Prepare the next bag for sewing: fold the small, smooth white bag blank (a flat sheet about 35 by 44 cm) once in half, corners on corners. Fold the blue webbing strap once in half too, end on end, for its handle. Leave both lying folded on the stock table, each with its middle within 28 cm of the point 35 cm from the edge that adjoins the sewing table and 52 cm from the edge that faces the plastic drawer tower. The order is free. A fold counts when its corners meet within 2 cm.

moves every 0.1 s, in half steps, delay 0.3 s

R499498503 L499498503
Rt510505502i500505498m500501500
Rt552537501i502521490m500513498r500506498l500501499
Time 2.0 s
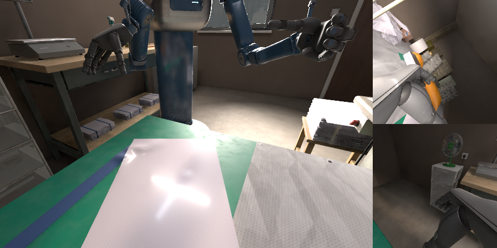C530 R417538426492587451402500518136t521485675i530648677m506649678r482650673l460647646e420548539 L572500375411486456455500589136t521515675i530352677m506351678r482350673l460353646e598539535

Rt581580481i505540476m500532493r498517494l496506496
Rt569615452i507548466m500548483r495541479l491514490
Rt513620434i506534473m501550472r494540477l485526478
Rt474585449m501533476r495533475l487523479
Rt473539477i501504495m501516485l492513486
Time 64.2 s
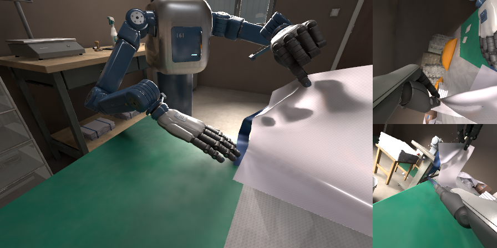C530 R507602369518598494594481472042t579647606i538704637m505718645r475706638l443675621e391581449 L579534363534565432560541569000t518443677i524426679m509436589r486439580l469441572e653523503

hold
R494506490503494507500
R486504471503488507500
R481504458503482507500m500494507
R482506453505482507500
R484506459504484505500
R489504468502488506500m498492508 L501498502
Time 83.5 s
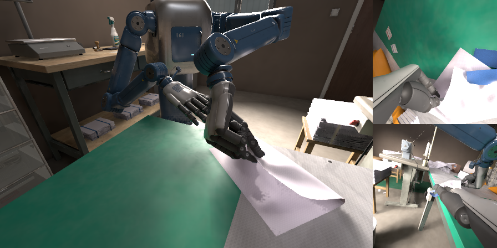C530 R511592423538593503561478424042t579647606i538704637m506718645r475706639l443674621e387601491 L542573334575555464566443549000t517443677i524426679m509436589r486439580l469441572e589498448

L503492503507496484500
L501490502510494477500
L505488502512492471500e424510481
L505486502513490467500e416528484
L506486504515490466500e411538486
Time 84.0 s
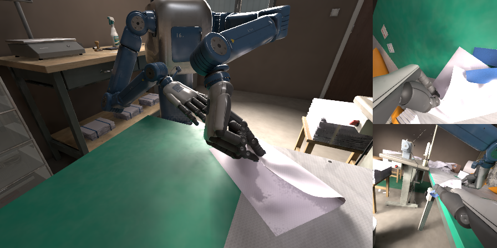C530 R511592423538593503561478424042t579647606i538704637m506718645r475706639l443674621e387601491 L542572334578552466562439549000t517443677i524426679m509436589r486439580l469441572e585498447

L506488504515490466500e405542488
L508486503515490466500e398536491
L505490507512492470500e411538497
L504490505508494477500e426534499
L504494505506498487500e455524501
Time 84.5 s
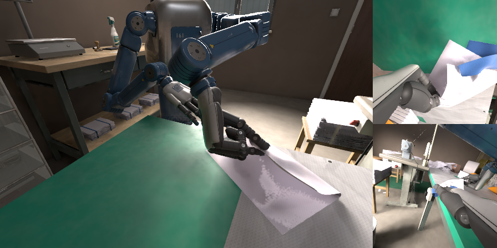C530 R511592423538593503561478424042t579647606i538704637m506718645r475706639l443674621e388601491 L545568335593531479537418544000t517443677i524426679m509436589r486439580l469441572e566503443

L503496503
L501498504499500498500
hold
hold
hold
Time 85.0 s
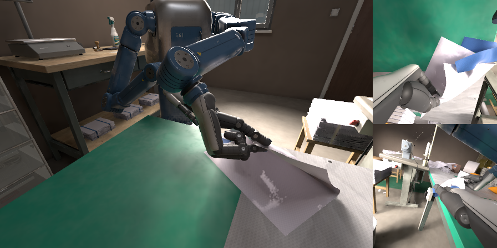C530 R511592423538593503561478424042t579647606i538704637m506718645r475706639l443674621e388601491 L545566335597519484524411539000t517443677i524426679m509436589r486439580l469441572e554508443

hold
hold
hold
hold
hold
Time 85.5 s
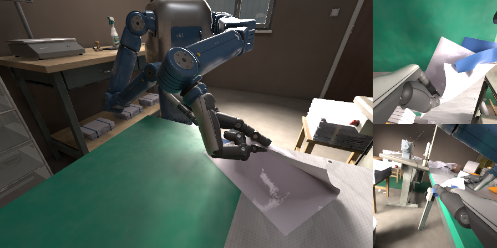C530 R511592423538593503561478424042t579647606i538704637m506718645r475706639l443674621e387601491 L545566335597519484524411540000t517443677i524426679m509436589r486439580l469441572e553508443

R500502496495504509500
R499508486490506519500
R499512477488508529500
R503516469485510532500
R509516462486508529500
R512514461488506524500
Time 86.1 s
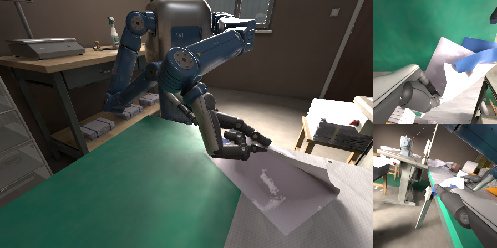C530 R511593422532595500560479423042t579647606i538704637m506718645r475706639l443674621e389601489 L545566335597519484524411540000t517443677i524426679m509436589r486439580l469441572e554508443

R516510464493504516500 L499498503500500504500
R516508470495502509500 L499500503500498511500
R510510483497500503500 L498500501497496520500
R505514496 L498504501496496527500
R501516504 L497504499497494531500
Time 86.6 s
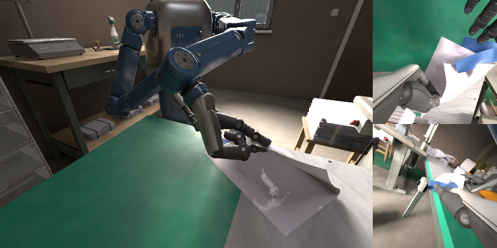C530 R512597411510599489558485420042t579647606i538704637m506718645r475706639l443674621e400601478 L545566335597520484525412540000t517443677i524426679m509436589r486439580l469441572e554508443

R501514504 L498506501499494535500
R501508502 L496504500497494536500
L500506500497494536500
Rm500498502 L499506498497494536500
L502506499498494533500
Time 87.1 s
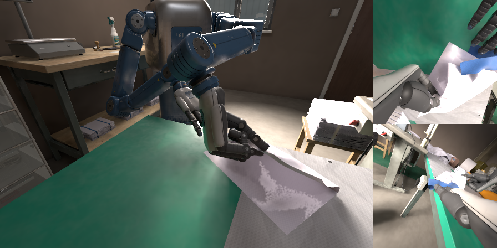C530 R513601409509599488559485420043t579647606i538704637m506719644r475706639l443674621e401601478 L544569335590542488543420543000t517443677i524426679m509436589r486439580l469441572e561508443

L500504500497496525500e525504503
Rm500497503 L503502501498496516500
L499498503499498509500
hold
Rm500497503
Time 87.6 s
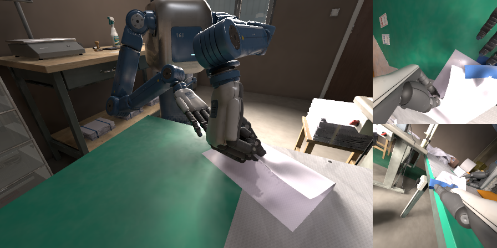C530 R513601409509599487559484421043t579647606i538704637m506719643r475706639l443674621e400601479 L542573334575565491561436547000t517443677i524427679m509436589r486439580l469441572e572510444

Rm500497504
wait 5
R499500498m500497504
R495502493
R491502482503496501500
R487502473503494501500
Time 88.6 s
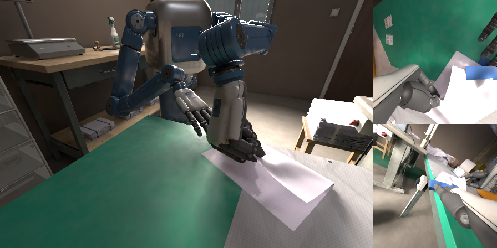C530 R513601409509599487559484421042t579647606i538704637m506718644r475706639l443674621e400602479 L542573334573568491563439548000t517443677i524427678m509436589r486439580l469441572e573510445

R483500464503492503500m499496504
R480500461503492503500m499495504
R479500459503492501500
R481502462503494501500
R486502469503496501500m499496505
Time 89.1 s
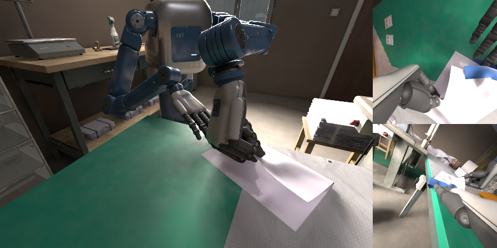C530 R510601402510599487563484424043t579647606i538704637m507719644r475706639l443674621e397599476 L542573334573568491563439548000t517443677i524427678m509436589r486439580l469441572e573510445

R489500478503496501500
R496500491
R499502496
hold
Rm499497504
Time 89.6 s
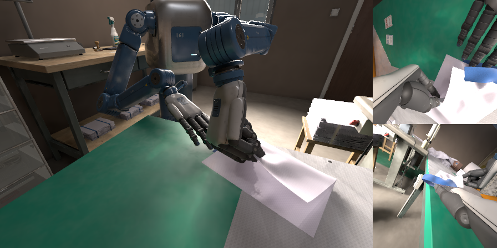C530 R506601394511599487567483427042t579647606i538704637m506717645r475706639l443674621e391595472 L542573334573568491563439548000t517443677i524427678m509436589r486439580l469441572e573510445

hold
hold
hold
hold
hold
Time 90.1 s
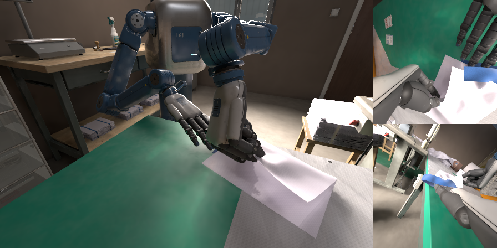C530 R506601394511599487567483427042t579647606i538704637m506718645r475706639l443674621e391595472 L542573334573568491563439548000t517443677i524427678m509436589r486439580l469441572e573510445

hold
hold
R499502503499500509500
R496502501493500516500
R496502500488500520500
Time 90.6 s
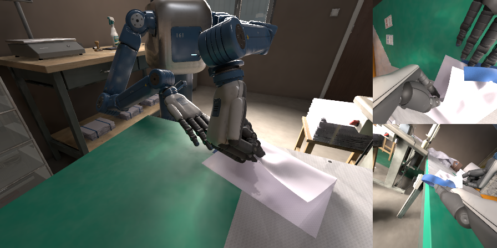C530 R506601394511599487567483427042t579647606i538704637m506718645r475706639l443674621e391595472 L542573334573568491563439548000t517443677i524427678m509436589r486439580l469441572e573510445

R495502498485500523500
R495500498484500524500m500495505
R495498498484500524500
R498498501490500517500
Ri500499501m501498502
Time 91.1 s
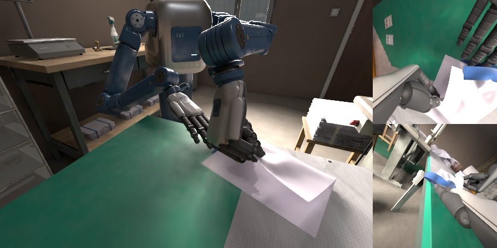C530 R504601393498597477569484429042t579647606i538704637m506718645r475706639l443674621e392594470 L542573334573568491563439548000t517443677i524427678m509436589r486439580l469441572e573510445

R501500502
Rm501499501
Ri501498502m502500500
hold
Ri500498503m502500500
Rm501501500
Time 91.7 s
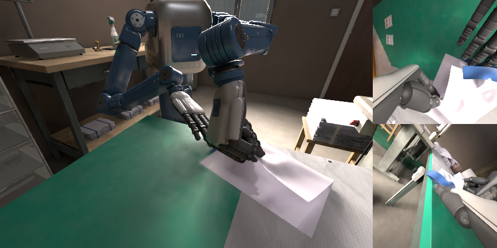C530 R503601392491595470570485430042t579647606i538705636m506716647r475706639l443674621e393594468 L542573334573568491563439548000t517443677i524427678m509436589r486439580l469441572e573510445

Ri500497504m501501499
hold
Rm500501499
Rm499501499
Ri501496504
hold
R501496502i501496504
R501490504503500501500
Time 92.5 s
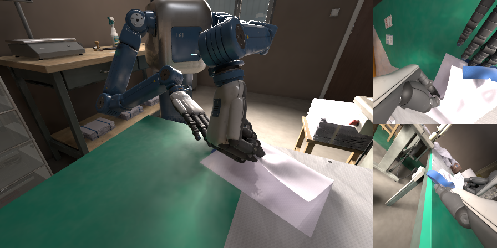C530 R503601392491595470570484430043t579647606i538705636m506718645r475706639l443674621e393594468 L542573334573568491563439548000t517443677i524427678m509436589r486439580l469441572e573510445

R507486512509500494500
R513488523515500488500
R516492530521502481500i500501499
R518494534521502477500i500502498
R516496530520500479500i499503497
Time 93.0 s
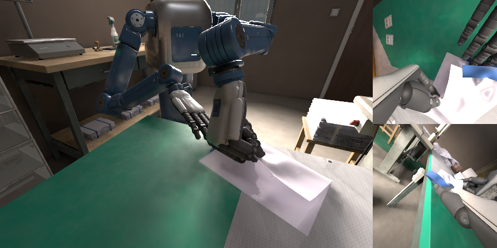C530 R504600393492596472570485430041t579647606i538701640m506718645r475706639l443674621e393594467 L542573334573568491563439548000t517443677i524427678m509436589r486439580l469441572e573510445

R511498523514500486500
R507498512508500493500
hold
hold
hold
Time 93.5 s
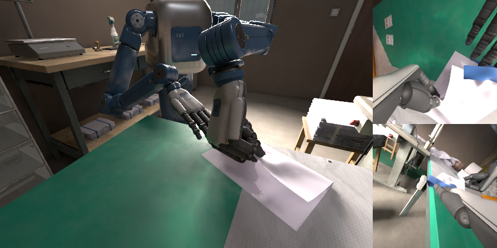C530 R508599401508599488567485427042t579647606i538704637m506718645r475706639l443674621e394596472 L542573334573568491563439548000t517443677i524427678m509436589r486439580l469441572e573510445

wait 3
R510496513
R517496528
R522498534
R521502532
R515508522500500500500
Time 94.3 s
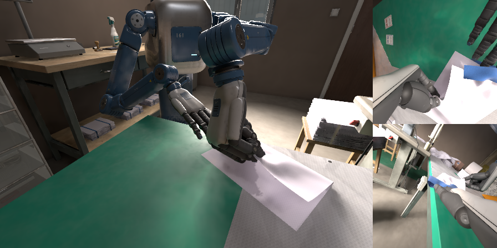C530 R510599403510599489567485427042t579647606i538704637m506718645r475706639l443674621e395597472 L542573334573568491563438548000t517443677i524427678m509436589r486439580l469441572e573510445

R506510510
R501510504
R501508502
R497506499 L501496504498502501500
R492502497 L501498504498504501500
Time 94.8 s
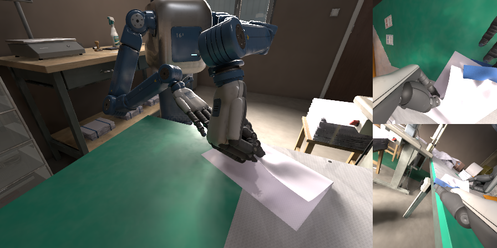C530 R513601408510599489567485427042t579647606i538704637m506718645r475706639l443674621e397599475 L542573334573568491563439548000t517443677i524427678m509436589r486439580l469441572e573510445

R486500491 L503498503500506500500
R482500488m500497503 L501498504500508500500
R479500485m500497504 L501496504500508500500e502498499
R482500488m500496504 L501496504500506500500e500498500
R486500493 L503496503e496500500
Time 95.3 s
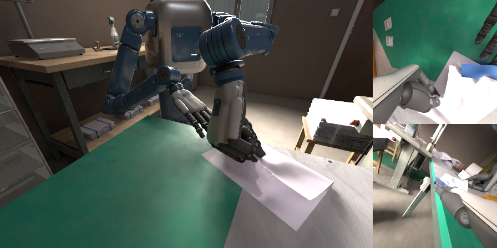C530 R511601407510599488567484427043t579647606i538704637m506720643r475706639l443674621e395599476 L542573334573568489564439546000t517443677i524427678m509436589r486439580l469441572e575510445

R494500496m499496504 Le494502500
R497500499m499496505
hold
hold
hold
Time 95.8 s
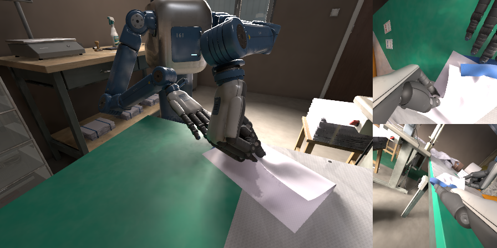C530 R507601404511599488567484427043t579647606i538704637m507719643r475706639l443674621e391597476 L542573334572568486566439544000t517443677i524427678m509436589r486439580l469441572e577510445

Rm499496505
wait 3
Rm499495505
hold
R501498502
R503490501
R501476504m499496504
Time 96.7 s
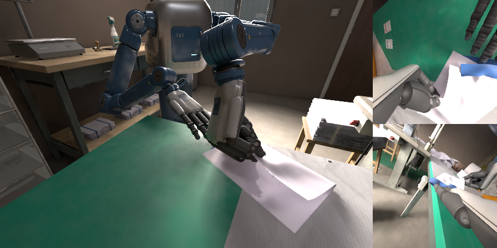C530 R507601404511599488567483427042t579647606i538704637m506718645r475706639l443674621e391597476 L542573334572568486566439544000t517443677i524427678m509436589r486439580l469441572e576510445

R493460509503498501500
R483446511501496502500m500501499
R480440499501494502500m501504496
R487440479501492502500
R501454452503490501500
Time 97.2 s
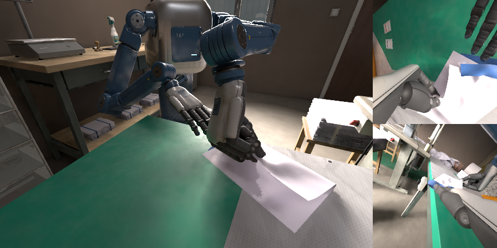C530 R506596405511599489567484428040t579647606i538704637m505713649r475706639l443674621e392596474 L542573334572568486566439544000t517443677i524427678m509436589r486439580l469441572e576510445

R515474434502490499500m500501499
R522496429500492500500
R521512438
R511524463499498498500
R500532485
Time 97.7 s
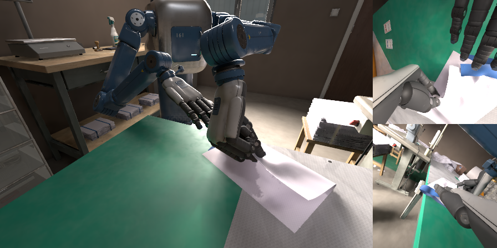C530 R505586397510599490572486433042t579647606i538704637m506717645r475706639l443674621e393590462 L542573334572568486566439544000t517443677i524427678m509436589r486439580l469441572e576510445

R488536498
R484538502
R483536505
R483530505
R489518504
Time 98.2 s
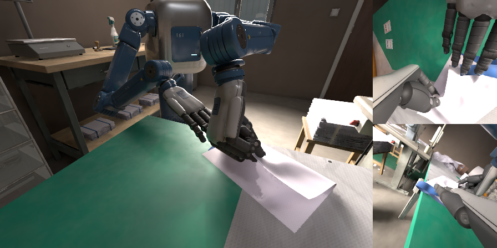C530 R506593388511599491574486434042t579647606i538704637m506718645r475706639l443674621e393590460 L542573334572568486566439544000t517443677i524427678m509436589r486439580l469441572e577510445

R496506501
hold
hold
hold
R501494502
